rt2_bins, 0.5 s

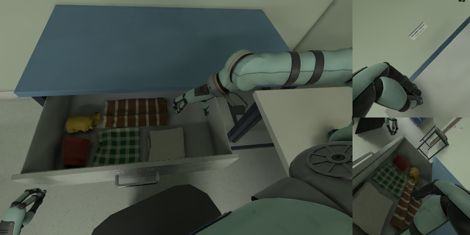R 374 -215 865, -1 -1 -100, 48 88 -2, 81, tips 13 -10 103, 18 85 105, 4 89 105. L 335 275 749, 65 -33 -69, -61 31 -73, 0, tips 13 -31 105, 18 -42 105, 3 -42 106. Base. Head -24 50. Camera 157 -31 1294, 43 -26 -86, -40 -91 8

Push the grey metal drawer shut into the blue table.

0 129 125 133 130 127 127 0 128 128 128 128 128 128 128 128 128 135 119 104 125 123 126 255 129 120 125 127 133 126 129 130 126 128 128 128 128 128
